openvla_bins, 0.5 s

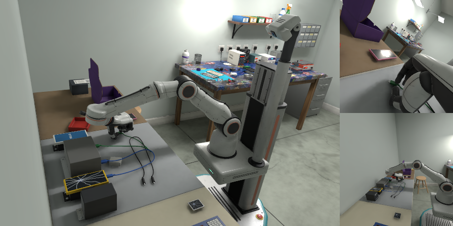R -266 113 1371, 0 74 67, 50 -58 65, 1, tips 24 50 155, 25 83 157, 9 62 106, -14 58 94, -30 56 84. Base. Camera 727, 8 -90 -44

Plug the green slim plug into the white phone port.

132 128 138 117 125 133 2 128 128 128 128 128 128 128 128 128 128 128 128 128 128 128 128 128 128
